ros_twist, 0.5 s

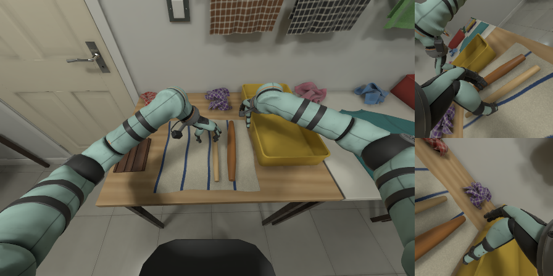R 623 -161 94, 5 0 -100, 99 13 5, 81, tips 13 -10 103, 18 89 104, 3 90 105. L 494 -1 102, 0 0 -100, -17 99 0, 44, tips 12 -11 104, 18 -67 105, 3 -68 105. Base. Head 0 43. Camera 152 -1 543, 62 0 -78, 0 -100 0

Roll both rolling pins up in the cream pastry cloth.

right_twist: {linear: {x: -0.013, y: -0.011, z: -0.014}, angular: {x: 0.02, y: 0.07, z: -0.07}}
right_gripper: {position: 0.081}
right_thumb: {thumb_x: 0.000, thumb_y: 0.000, thumb_z: 0.000}
right_index: {index_x: 0.000, index_y: 0.000, index_z: 0.000}
right_middle: {middle_x: 0.000, middle_y: 0.000, middle_z: 0.000}
left_twist: {linear: {x: 0.000, y: 0.000, z: 0.000}, angular: {x: 0.00, y: 0.00, z: 0.00}}
left_gripper: {position: 0.044}
left_thumb: {thumb_x: 0.000, thumb_y: 0.000, thumb_z: 0.000}
left_index: {index_x: 0.000, index_y: 0.000, index_z: 0.000}
left_middle: {middle_x: 0.000, middle_y: 0.000, middle_z: 0.000}
cmd_vel: {linear: {x: 0.000, y: 0.000}, angular: {z: 0.000}}
head: {pan: 0.00, tilt: 0.00}
